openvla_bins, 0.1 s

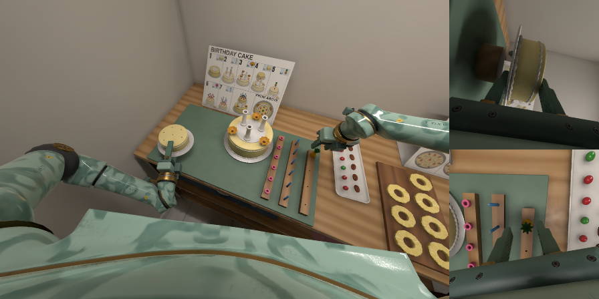R 386 -13 602, 2 30 95, 99 12 -6, 42. L -215 -7 622, -4 -85 52, 0 -52 -85, 49. Base. Camera 614, 0 -54 -84

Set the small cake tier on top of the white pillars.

128 128 128 128 128 128 97 134 123 126 129 131 133 111 128 128 128
